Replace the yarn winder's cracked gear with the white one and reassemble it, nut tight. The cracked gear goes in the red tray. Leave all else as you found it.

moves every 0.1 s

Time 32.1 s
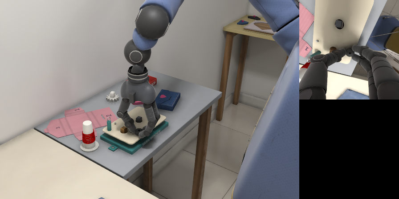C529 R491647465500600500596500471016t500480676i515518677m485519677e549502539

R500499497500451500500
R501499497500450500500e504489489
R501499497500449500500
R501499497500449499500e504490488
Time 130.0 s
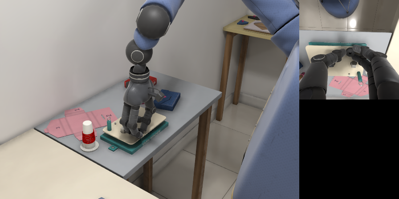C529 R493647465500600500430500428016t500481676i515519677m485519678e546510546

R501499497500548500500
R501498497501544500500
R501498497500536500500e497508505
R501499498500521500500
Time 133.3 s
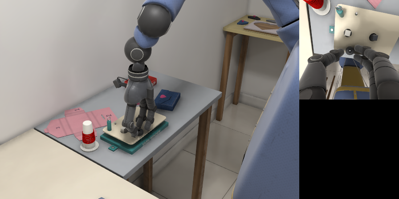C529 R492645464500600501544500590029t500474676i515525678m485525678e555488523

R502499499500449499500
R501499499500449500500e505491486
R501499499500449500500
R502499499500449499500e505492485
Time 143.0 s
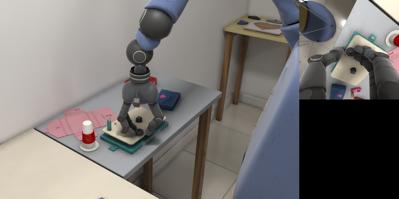C529 R493647464500600500402500518029t500474676i515525678m485525678e559480507

hold
R500499499
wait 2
Rt500504500i500495500m500495500
R500499499
Rt500504501i500495500m500494500
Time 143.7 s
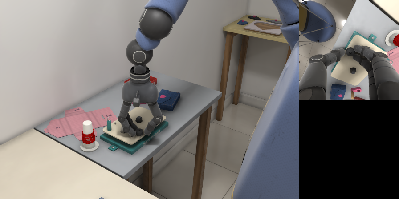C529 R493647464500600500402500518022t500477676i515521678m485522678e559480507

R500500499500501500500t500504501i500499500m500494500
R500500499500502500500t500505500m500499499
R501499499500505500500t500501499i500498499m500498499
R501499498500516500500t500510496i500491497m500491497e498503504
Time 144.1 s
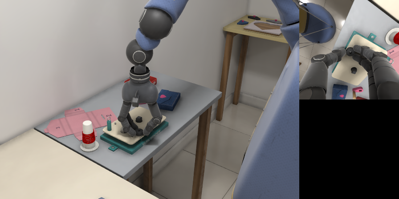C529 R493647464500600500403500524019t500480677i515521678m485521678e559480507

R500499498500530500500t500519492i500484494m500483494
R499499498500541500500t500519492i500483494m500483494
R499499498501547500500t500522490i500481493m500481493e493508515
R499499498501550500500t500524488i500480492m500481492e494507513
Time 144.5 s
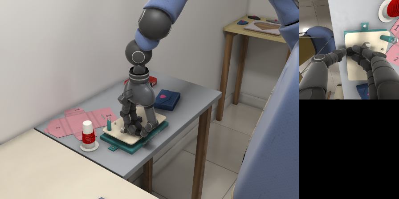C529 R493647464500600500434500575013t500482676i515518678m485517678e558483512

R499499498501551501500i500481492
R499499499500551501500e494509517
R499499499500551501500
R499499499500551500500e494510516
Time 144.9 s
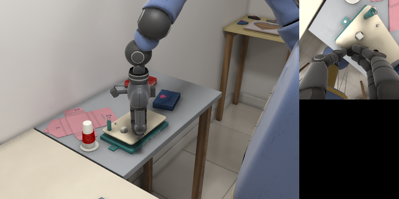C529 R492647464500600500503500600013t500482676i515518678m485517678e555486519

R499499500501551500500
R499499500501551500500
R499499500500551501500e495511516
R500499500500551501500
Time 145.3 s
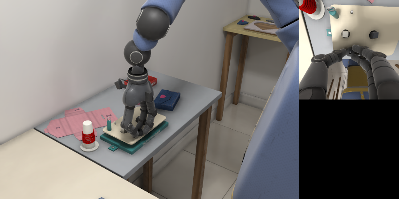C529 R491647464500600500570500571013t500482676i515518677m485517678e553491525

R500498501501552500500e495510514
R500499501501551500500
R500499501501551500500e495511514
R501498501500551500500
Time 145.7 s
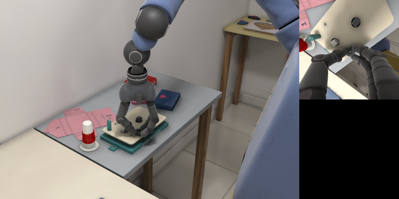C529 R491647464500600500600500504013t500482676i515518677m485517678e551495531

R501498501500551500500e496511513
R501499501501551500500
R502498500501551501500e496510511
R502498500500552501500
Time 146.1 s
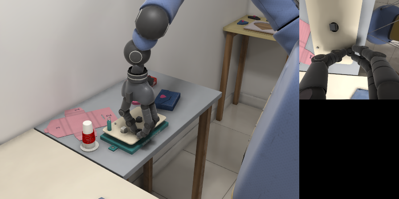C529 R491647465500600500576500435013t500482676i515517677m485517678e550500537

R502498500500551500500e496511512
R502498499500550500500
R502499499501550500500e495511509
R502498499500550500500
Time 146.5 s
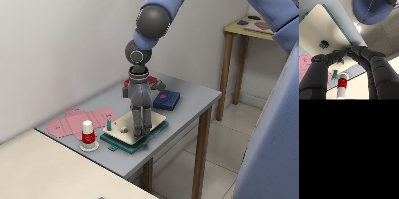C529 R492647466500600500515500401012t500482675i515516677m485519678e548504542

R501498498500550500500i500484493m500479491e495511510
R501499498500550500500
R500499497500550500500e495511508
R499499498500551500500i500487494m500476490
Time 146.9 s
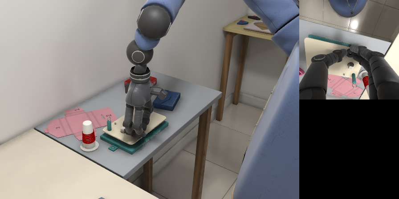C529 R493647465500600500447500415011t500483675i515511676m485522678e547508545

R498499499500551501500i500491495m500473489e496512508
R497498499500550501500
R497498500500545500500i500492496m500476491
R497499500500539500500t500523489i500496499m500475490e496509506
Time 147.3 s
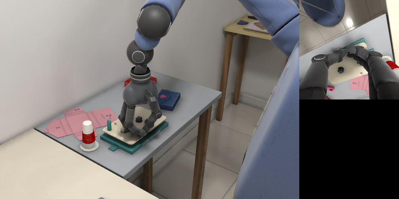C529 R493647464501600500406500466005t500485674i515502672m485523679e545513549

R497499501501524501500i500499500m500473490
R497499502501510501500
Rt500522489i500503501m500472488
hold
Rt500517492m500478492
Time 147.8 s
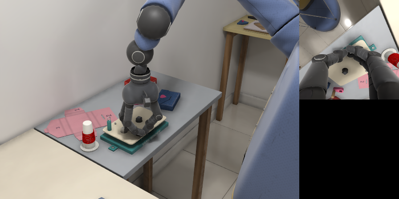C529 R493647464500600500402500479005t500485674i515500671m485523679e544514549

Rt500506498i500501500m500492498
Rt500499500m500501500
Rt500498500i500503500m500502500
Rt500497500i500504501m500503500
Rt500497500i500506502m500504500
Rt500493501i500521506m500503500
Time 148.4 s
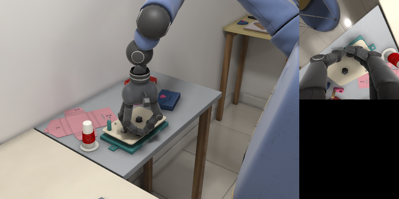C529 R493647464500600500402500480010t500480675i515499670m485527679e544514549

Rt500492501i500529508m500499499
Rt500495501i500535509
Ri500537509
R499500502i500529506m500498499
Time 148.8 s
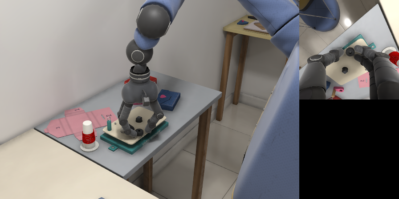C529 R493647465500600500402500481032t500474676i515530678m485526679e544514549

R500490499i500501501
R501480500500499500500i500489500m500499500
R500476509500493500500i500486498
R498479522500486500500e523488512
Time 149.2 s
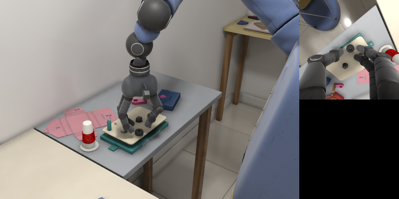C529 R493640467500600500403500477031t500473676i515529679m485525678e549510550

R496488537500478500500i500496499e527491518
R496497548500472499500e527496523
R496502554500469499500
R495504556501467500500
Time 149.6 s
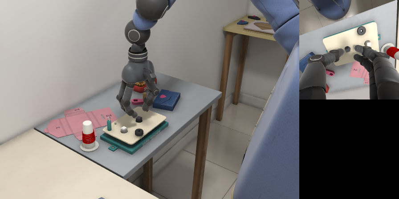C529 R491638486500600499418500443029t500473676i515525678m485525678e560508560

R495504556501466500500e525501521
R495504556501467500500e524500518
R495503556501467500500e523500517
R495504556501467500500e521501516
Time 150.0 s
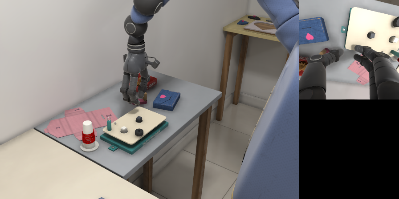C529 R489640510500600499455500411029t500473676i515525678m485525678e571508568

R495504553501468500500e518501513
R496503548501471500500e515501510
R497502536501478500500e511500507
R498501522501486500500
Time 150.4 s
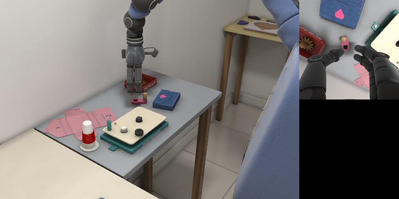C529 R488642531500600499494499400029t500473676i515525678m485525678e578509573

R499500510501493500500
hold
hold
hold
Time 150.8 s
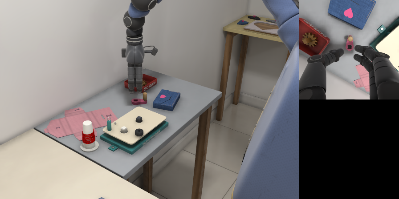C529 R487643534500600500500500400029t500473676i515525678m485525678e579508573

hold
R501507498501499501500t500492500i500508500m500508500
R502517499e494518513
R503524499500499500500i500507500m500507500e492530521
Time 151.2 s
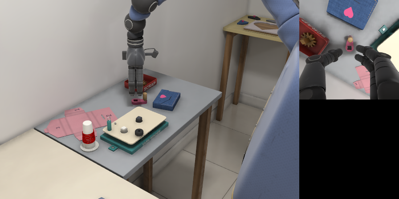C529 R488646534500600501501501400040t500468676i515530678m485530678e578511575

R502525500500499500500e491528518
R501523499e491519510
R500517498
R500509498
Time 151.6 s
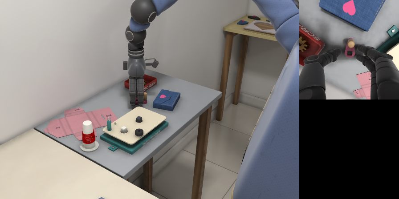C529 R488656534500600500502500400045t500465676i515533678m485533678e574519580

hold
hold
Rt500504500i500496500m500495500
hold
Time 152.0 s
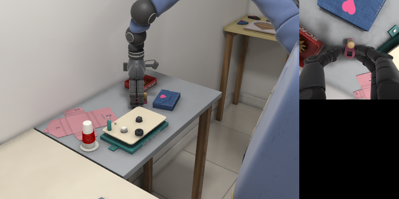C529 R488657534500600500502500400044t500466676i515533678m485533678e574520580

Rt500504500i500495500
Rt500504500i500496500m500495500
Rt500504500i500496500m500495500
Rt500504500i500496500
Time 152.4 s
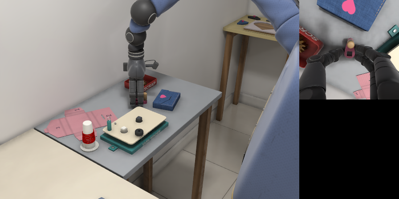C529 R488657534500600500502500400033t500472676i515527678m485527678e574520580

Rt500504500i500496500m500496500
Rt500504500i500496500m500496500
Rt500504500i500496500m500496500
Rt500499500i500496500m500501500
Rt500502500i500499500m500498500
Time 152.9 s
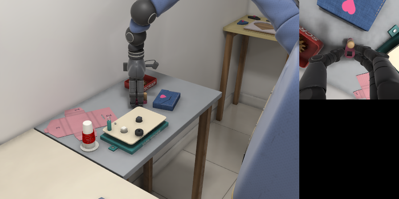C529 R488657534500600500502500400027t500475677i515524678m485526678e574520580

Rt500507498i500496499m500495499
Rt500512496i500493498m500491498
Rt500512496i500491497m500490497
R501498499t500512496i500490497m500489497
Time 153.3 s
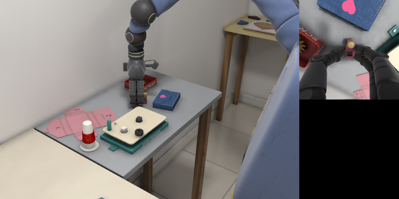C529 R488657534500600500502500400024t500478676i515523678m485525678e574520580

R501495499t500511496
R500489499
R500483499
R500479495500497500500
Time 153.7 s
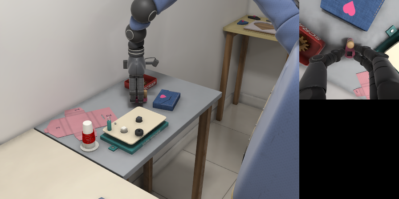C529 R488653534500600501502501400024t500477676i515523678m485524678e576518579

R501475488500493500500e506485491
R502475478501487500500
R503479466501480500500
R504486455500474499500
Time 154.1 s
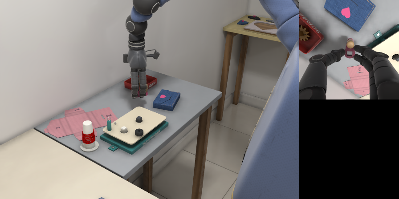C529 R489644526499600501521501402024t500477676i515523678m485524678e576511574

R504491449500469499500e484486478
R505494446500467499500e482485474
R505494445500467500500e482487474
R505495447499468499500e482490475
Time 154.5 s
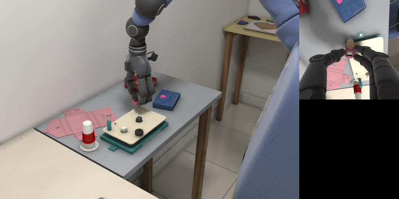C529 R490641504499600502563502422024t500477676i515523678m485524678e569504562

R504497452499470499500e483492477
R504500462499476500500e485496481
R503503474499485500500
R501503486499492500500
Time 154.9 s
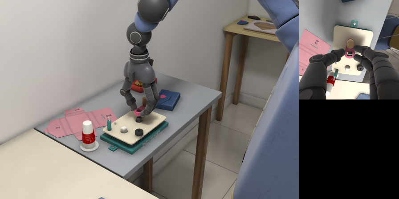C529 R492641487499600501586501448024t500477676i515523678m485524678e562501553

R500502495
hold
R501499499
hold
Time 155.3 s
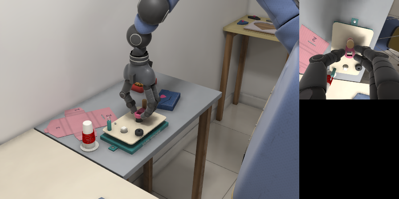C529 R492642486499600500587501451024t500477676i515523678m485524678e562502553

hold
hold
R499500499500502500500
R499501499500504499500
R499505499
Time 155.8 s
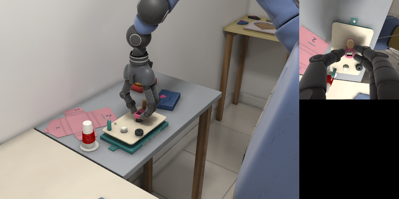C529 R492642486500600500586500448024t500477676i515523678m485524678e561502553

R500509499
R501511499
R501510499
hold
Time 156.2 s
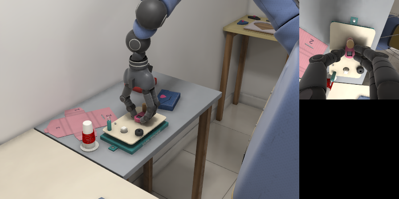C529 R492647486500600500585500448024t500477676i515523678m485524678e558505554

hold
hold
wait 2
Rt500506498i500496499m500495499
Rt500499500i500499500m500499500
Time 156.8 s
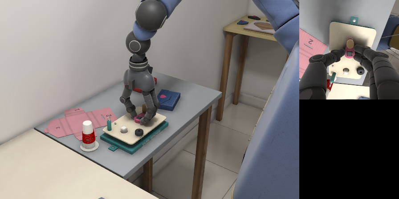C529 R492647486500600500585500448025t500477676i515523678m485524678e558505554

Rt500499500i500501500m500501500
Rt500498500i500503500m500503500
Rt500497500i500504500m500504500
Rt500491500i500508500m500508500
